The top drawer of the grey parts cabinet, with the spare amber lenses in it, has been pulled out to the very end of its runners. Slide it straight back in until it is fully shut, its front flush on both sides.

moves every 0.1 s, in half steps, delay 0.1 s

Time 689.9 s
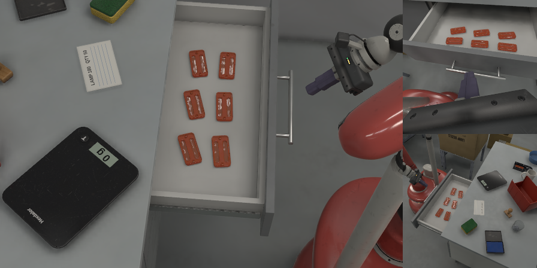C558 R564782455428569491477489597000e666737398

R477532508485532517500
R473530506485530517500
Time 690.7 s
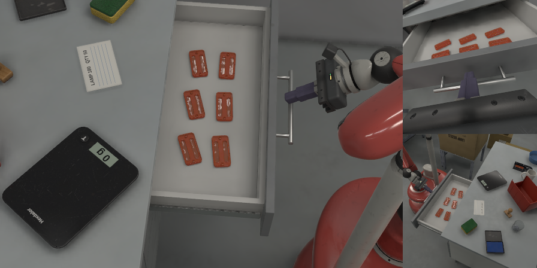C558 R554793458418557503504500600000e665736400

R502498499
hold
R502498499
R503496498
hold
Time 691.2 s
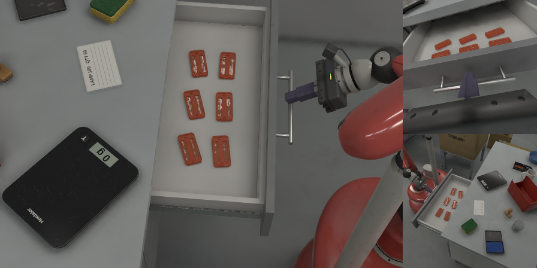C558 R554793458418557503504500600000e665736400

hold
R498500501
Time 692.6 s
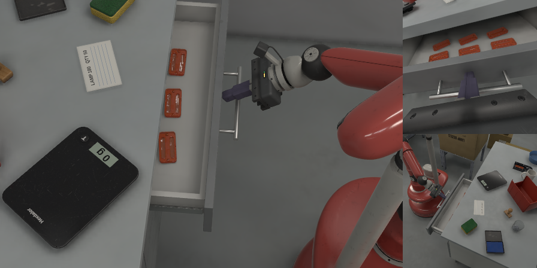C558 R516795461418558502503500600000e630730411

R411498507
R420496506
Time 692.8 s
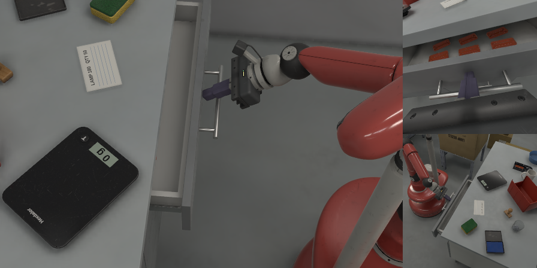C558 R505795462418558502503500600000e620731413

R431496505e431516501
R441496506
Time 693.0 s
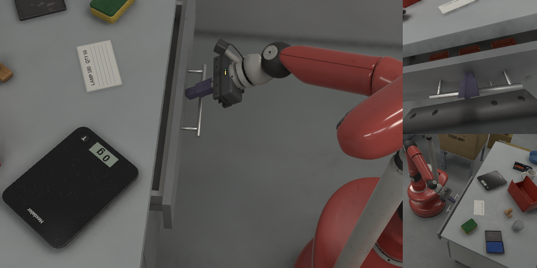C558 R496795462418558502503500600000e612732414

R451496502
R459498504
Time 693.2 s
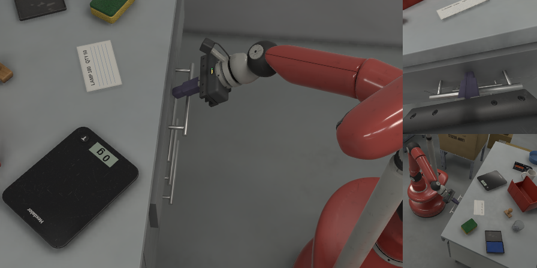C558 R489795463418558502503500600000e605734413

R471498503
R479498502
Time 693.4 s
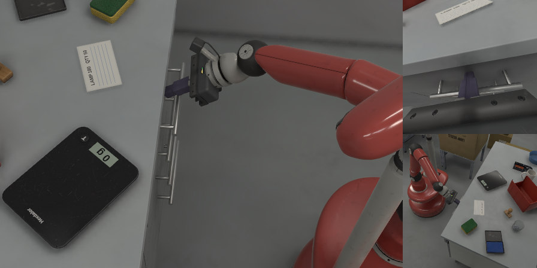C558 R485795463418558502503500600000e601735414

R484498501
R487498502
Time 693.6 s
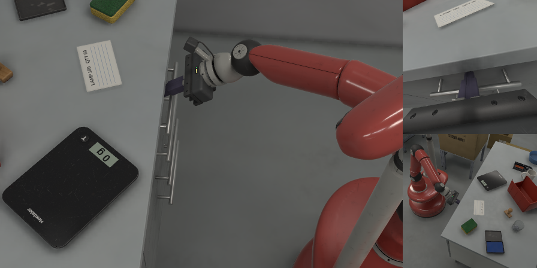C558 R482795463418557502503500600000e599736414

R491498501
hold
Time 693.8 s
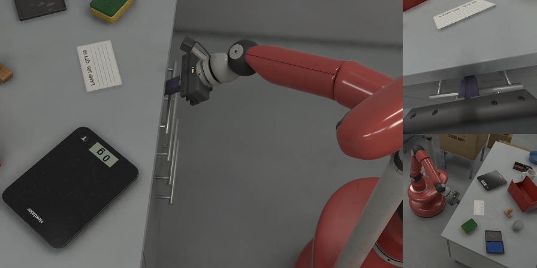C558 R481795463418558502503500600000e597736414

hold
R514484500501500502540
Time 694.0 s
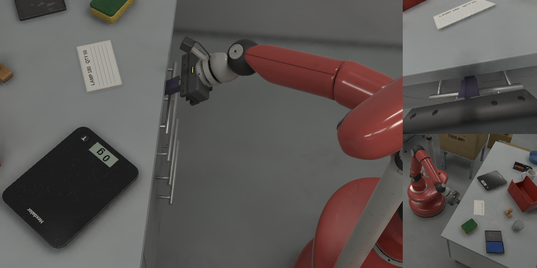C558 R481795463418558502503500600000e597737414

R533470499501500502540
R559456499501500502540
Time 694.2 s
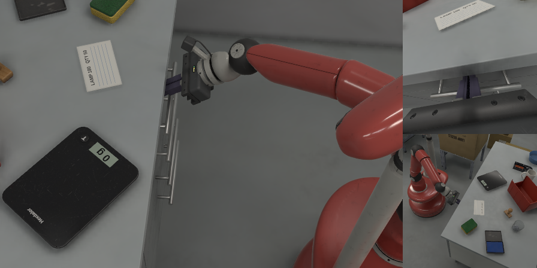C558 R482794463418557502503500600010e598736414

R575448497500500500540
R582442496500500500540
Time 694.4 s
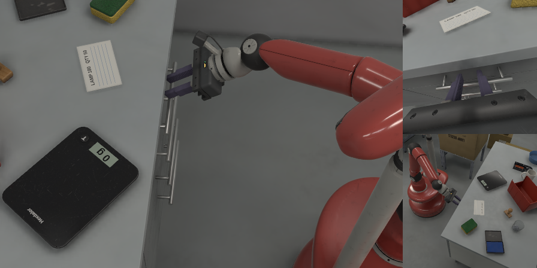C558 R489789463418557502503500600039e605734413

R577446496500500500540
R564456498500500500540
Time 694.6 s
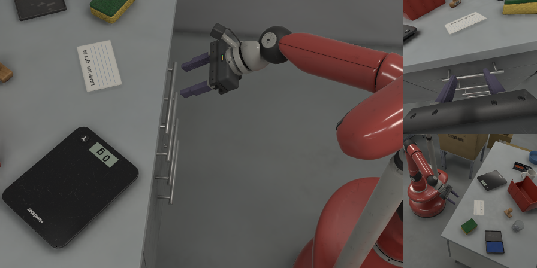C558 R498782463418557503503500600067e614732413

R547468498500500500535
R525482498
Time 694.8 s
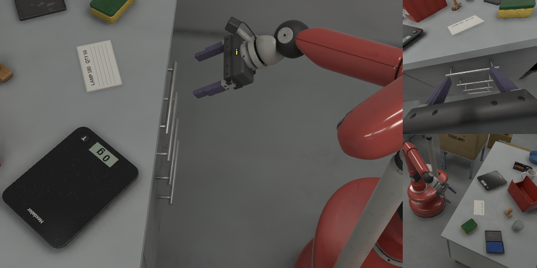C558 R504778463418557503503500600096e622730412

hold
hold
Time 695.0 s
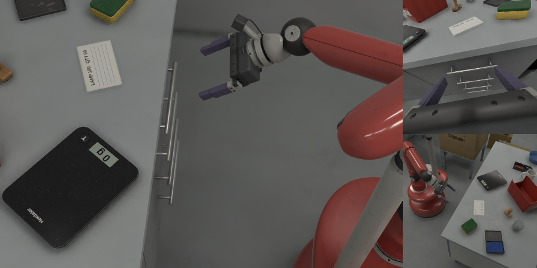C558 R506777463418557503503500600110e625730412

hold
hold
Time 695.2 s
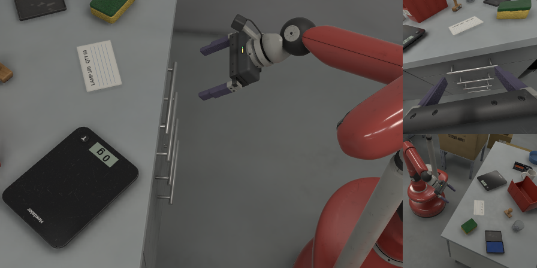C558 R506777463418557503503500600110e625730412

hold
hold
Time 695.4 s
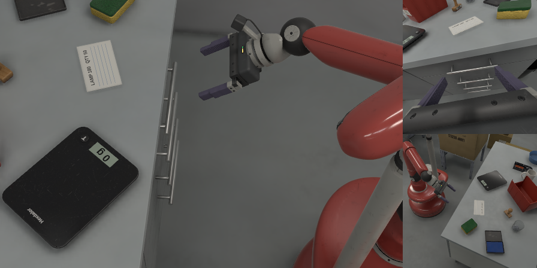C558 R506777463418557503503500600110e625730412

hold
hold
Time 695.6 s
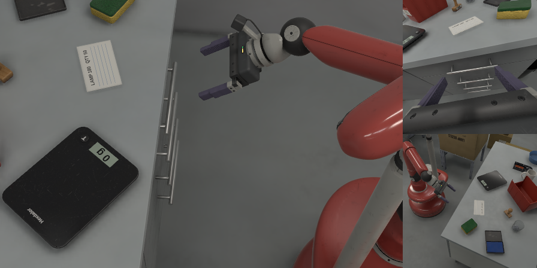C558 R506777463418557503503500600110e625730412

hold
hold
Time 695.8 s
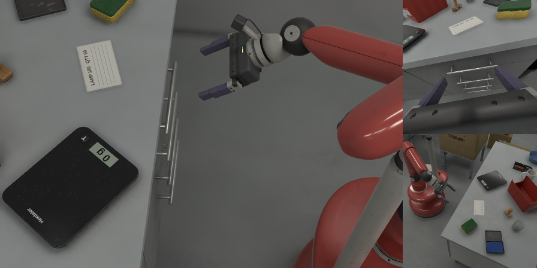C558 R506777463418557503503500600110e625730412

done
